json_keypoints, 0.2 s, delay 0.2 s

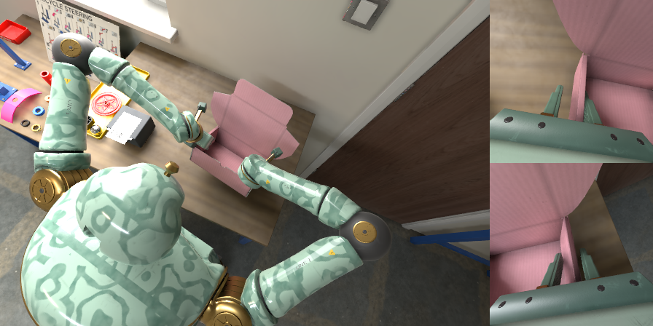R 488 -119 868, 36 -2 -93, -1 -100 1, 33. L 488 117 867, 37 -1 -93, -3 -100 -1, 32. Base. Camera 191 -155 1641, 36 12 -93, 53 -84 10
{"right": {"points": [445.0, -117.6, 979.4, 488.7, -93.2, 867.2, 488.2, -145.7, 867.8]}, "left": {"points": [443.9, 117.5, 978.8, 487.2, 90.8, 867.0, 488.8, 142.9, 867.3]}, "base": [0.0, 0.0, 0.000]}

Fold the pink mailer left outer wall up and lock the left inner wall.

{"right": {"points": [452.6, -117.5, 1009.4, 483.1, -92.7, 893.1, 482.8, -145.1, 893.6]}, "left": {"points": [452.8, 116.5, 1009.0, 482.3, 90.4, 892.7, 484.0, 142.2, 893.0]}, "base": [0.1, 0.0, 0.000]}
